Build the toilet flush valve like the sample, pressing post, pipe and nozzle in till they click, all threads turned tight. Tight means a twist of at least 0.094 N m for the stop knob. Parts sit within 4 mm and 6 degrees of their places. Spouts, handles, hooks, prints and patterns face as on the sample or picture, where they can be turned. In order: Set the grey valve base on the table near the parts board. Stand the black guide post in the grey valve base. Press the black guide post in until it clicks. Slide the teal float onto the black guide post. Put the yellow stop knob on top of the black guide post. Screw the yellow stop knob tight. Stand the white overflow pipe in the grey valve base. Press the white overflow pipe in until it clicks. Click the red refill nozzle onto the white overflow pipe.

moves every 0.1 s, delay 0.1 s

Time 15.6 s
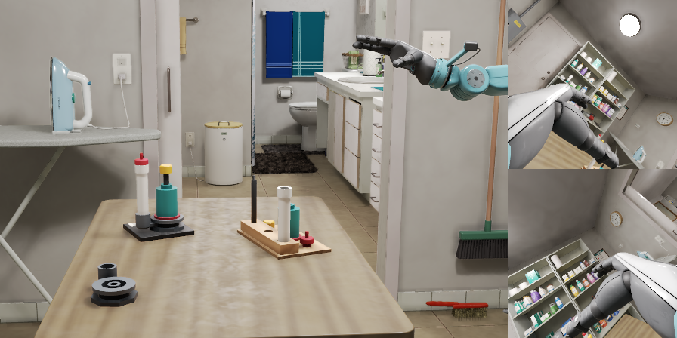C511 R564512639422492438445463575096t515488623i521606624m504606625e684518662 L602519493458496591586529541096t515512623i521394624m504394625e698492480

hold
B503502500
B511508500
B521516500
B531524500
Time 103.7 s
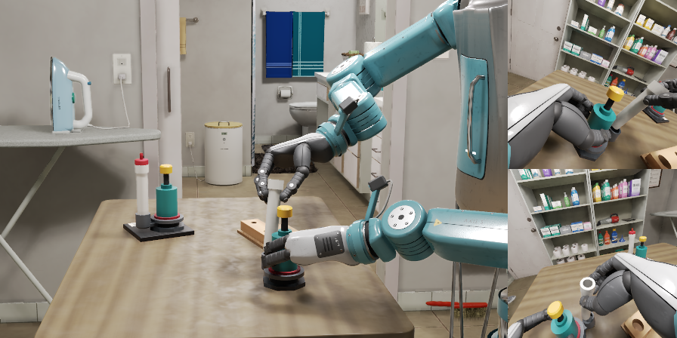C511 R508567550470565431408501540015t515530624i522559626m504559625e553529645 L512588532461545580590501543033t522479624i522431625m505431625e608557460

hold
R499501500502500500500
R498501499503500500500t502515496i498490497m500496499
R498503498
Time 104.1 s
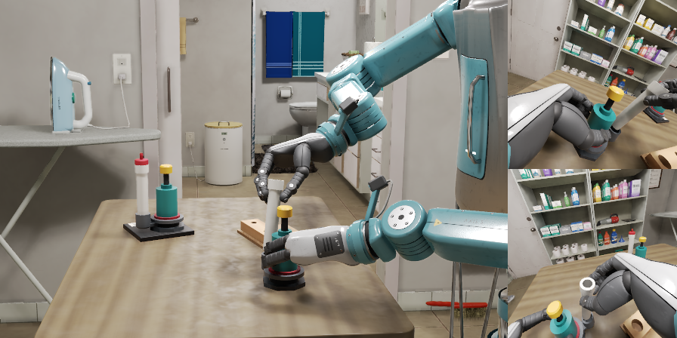C511 R508568551470567432409500540014t515529624i522559626m504558625e553529645 L512588532461545580590501543033t522479624i522431625m505431625e608557460

R499504499501500500500
R500504501i499489496m501496498
hold
R500502503
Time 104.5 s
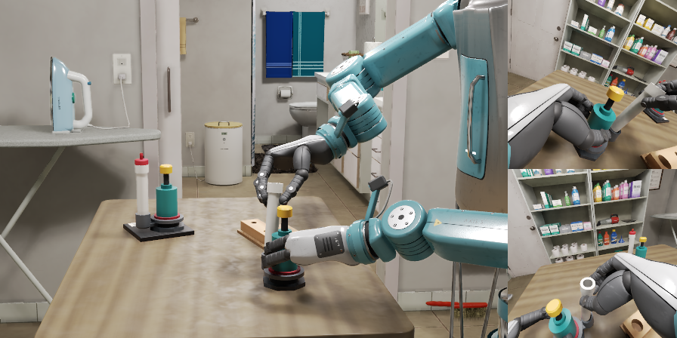C511 R508569550470567433408499540015t515530624i521560626m504559626e552529644 L512588532461545580590501543033t522479624i522431625m505431625e608557460

R500501503
R500501501502500499500
R499500497505500498500
R496500493507500496500
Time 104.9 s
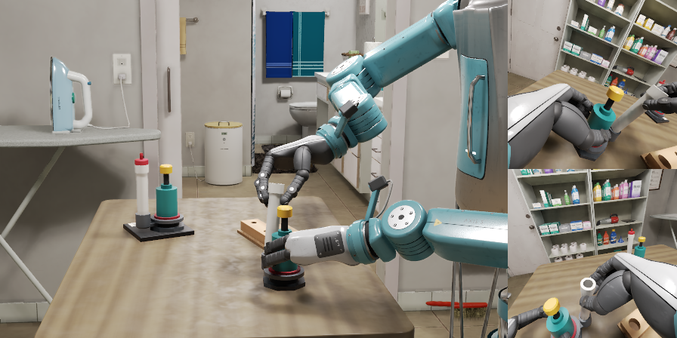C511 R508569551470569434408499540015t515529624i521560626m504559625e553529645 L512588532461545580590501543033t522479624i522431625m505431625e608557460

R495501491509500495500e486491482
R495502490510500496500e486491480
R495503491509500497500e490493481
R497502494505500498500e495496489
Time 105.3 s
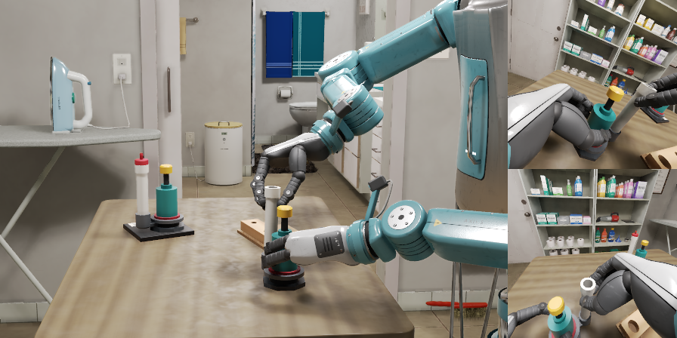C511 R507570548475579444408499540015t515529624i521560626m504559625e547526638 L512588532461545580590501543033t522480624i522431625m505431625e608557460

hold
hold
hold
R499504500t502511497i500492497m500497498
R499507500t501504499i500497499m500499499
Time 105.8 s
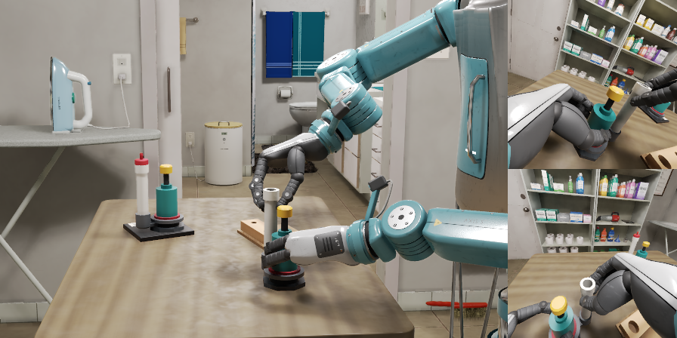C511 R507570547476580446408499540015t515529624i521560626m504559625e546525635 L512588532461545580590501543033t522479624i522431625m505431625e608557460

R499508500t500499500i500501500m500501500
R499506500m500501500
Rt500498500i500502500m500502500
R500500500t500498500i500502500m500503500
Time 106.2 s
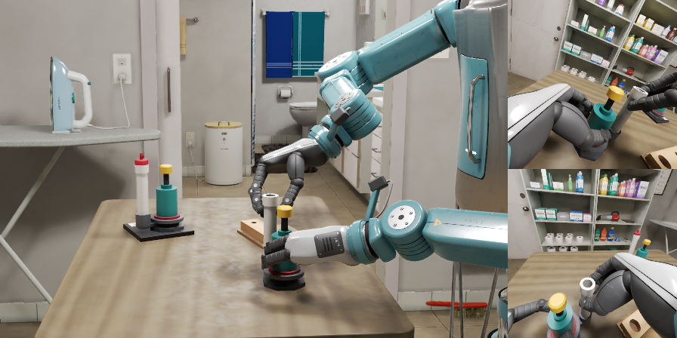C511 R506573547476580446408499540018t515527625i521561626m504560625e547526635 L512588532461545580590501543033t522479624i522431625m505431625e608557460

Rt500495500i500507500m500507501
R499499500501500499500t500494500i500509500m500509500
R499496499505499498500t500497500i500507500
R498492498511497496500t500500499
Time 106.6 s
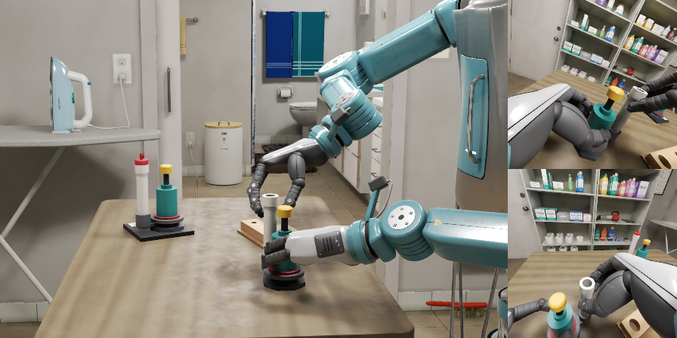C511 R507573547476581446408500540029t515523625i521568626m504567626e547526635 L512588532461545580590501543033t522479624i522431625m505431625e608557460

R498486496519495494500t500501500i500500499e482475479
R498482494525493491500t500501500e479467469
R498480493528492490500e481466463
R498481493527493490500e487469461
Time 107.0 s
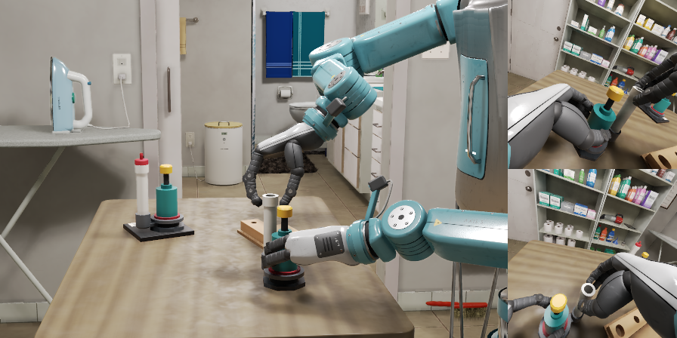C511 R506568546487594467406498534032t515523624i521570625m504570625e540517626 L512588532461545580590501543033t522480624i522431625m505431625e608557460

R499485494521495493500
R499490496514496495500
R499496499508498497500
hold
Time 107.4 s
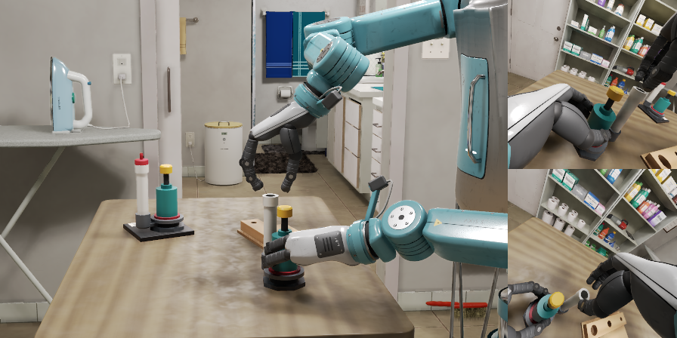C511 R507561545499600498403500525032t515523624i521570625m504570625e536507613 L512588532461545580590501543033t522479624i522431625m505431625e608556460

hold
hold
Rt500505500i500496500m500495500
hold
R498501500i500496500m500495500
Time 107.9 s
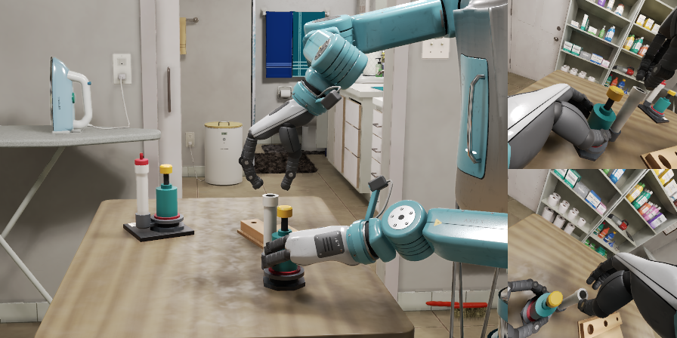C511 R507561545500600500403500525030t515524624i521569625m504569625e536506612 L512588532461545580590501543033t522479624i522431625m505431625e608556460

R498502500t500504500i500496500m500495500
Rt500504500i500496500m500495500
Rt500504500i500496500m500495500
R499502500t500504500i500496500m500495500
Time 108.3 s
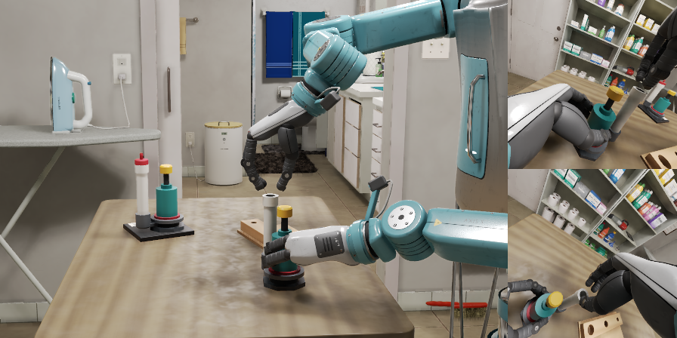C511 R506561545500600500403500525018t515530624i521564625m504562625e536506612 L512588532461545580590501543033t522479624i522431625m505431625e608556460

Rt500504500i500496500m500495500
R499502500t500504500i500496500m500496500
R499502499t500504500i500496500
R499503499t500504499i500498499m500498499
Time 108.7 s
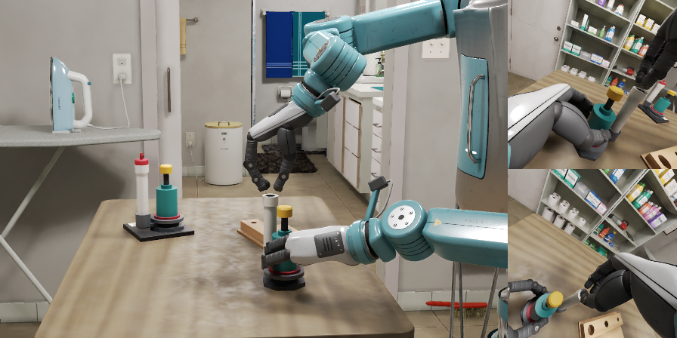C511 R506562545500600500403500525009t516534624i521559625m504557625e536507612 L512588532461545580590501543033t522479624i522431625m505431625e608556460

R500504500t501514495i499491497m500495498
R500507500t500502500i500499500m500499500
R499510500t500509497i499495498m500497499
R499511500t501510497i499493498m500498499
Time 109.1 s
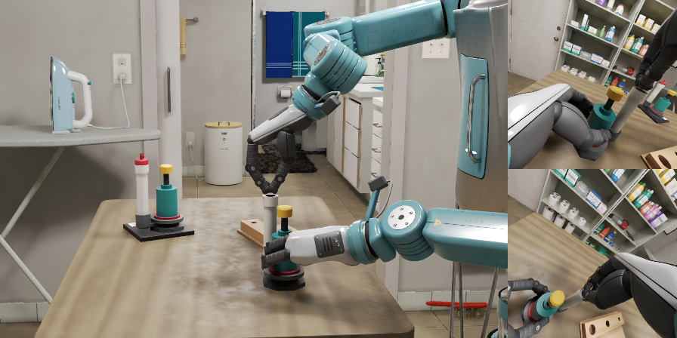C511 R506563545500600500403500525000t516543622i521554624m504553624e537508612 L512588532461545580590501543033t522479624i522431625m505431625e608556460

R500514500500499500500t500496501i500502501m500502501
R501517500t500499500i501500500m500500501
R501519501t500504499i500497499m500499500
Rt501506499i500496499
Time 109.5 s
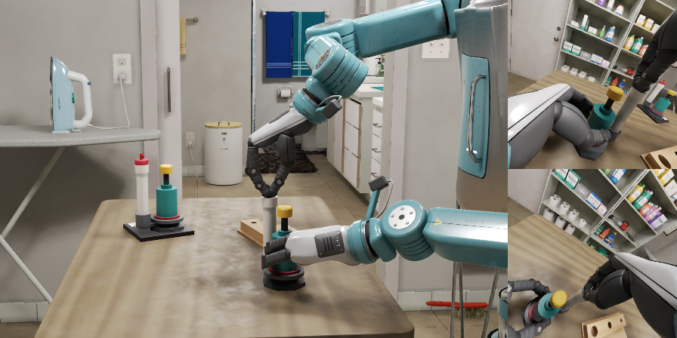C511 R506564545498600499403498524000t515543622i521553624m504552624e537509612 L512588532461546580590502543033t522479624i522431625m505431625e608556460

Rt502510497i499494498m500498499
hold
Rt502507497i500495498
R500517502t502505498i500496498m500501500
R500509502t501498500i500502500m500506501
R499499502t501486502i500512501m500512501
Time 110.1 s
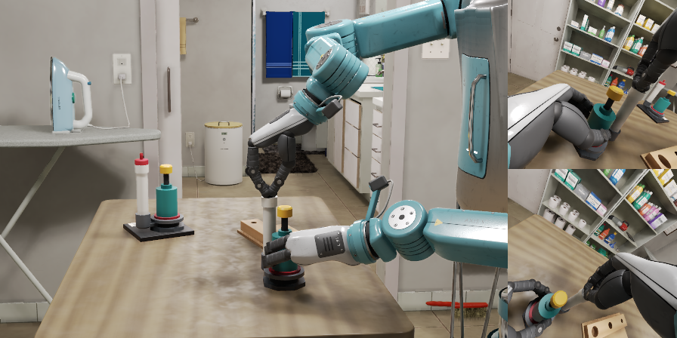C511 R506564545498600499403499524000t515543622i521554624m504552623e537509612 L512588532461545580590502543033t522479624i522431625m505431625e608557460

R498489502t501477502i500519501m500515501e497490501
R499481501500499500500t500478502i501518501m500517501
R501481503500489500500t500487501
R503486507500478500500t500495500
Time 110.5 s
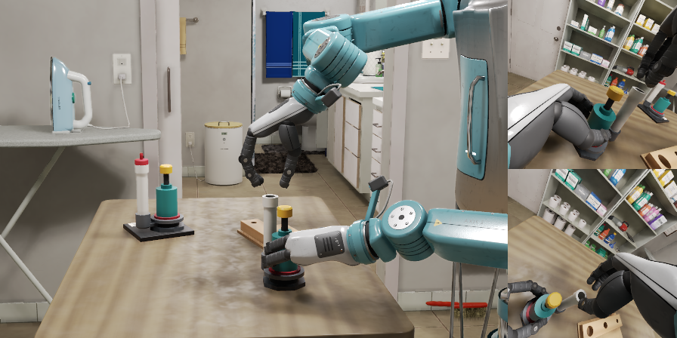C511 R507559545499600499402500521034t515522624i521572625m504570625e536506613 L512588532461545580590501543033t522479624i522431625m505431625e608557460

R506496513500471500500t500499500
R508506517500468499500e504494544
R509513520500467499500e508497546
R510516521500467500500e512499546
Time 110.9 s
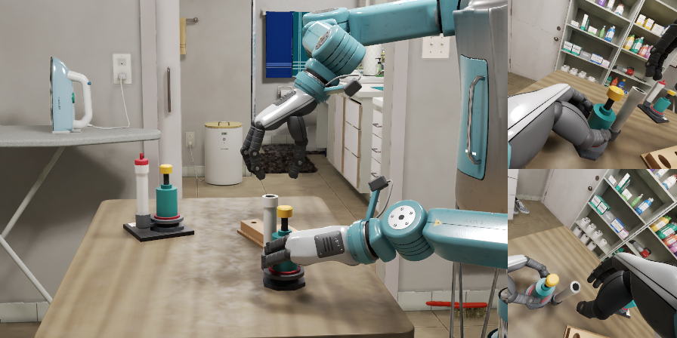C511 R510558551500600500402500478040t515519624i521574625m504574625e536502628 L512588532461545580590501543033t522479624i522431625m505431625e608557460

R511518522500467500500e514499543
R511518522500467499500
R511518522500467499500
R511517522500466499500
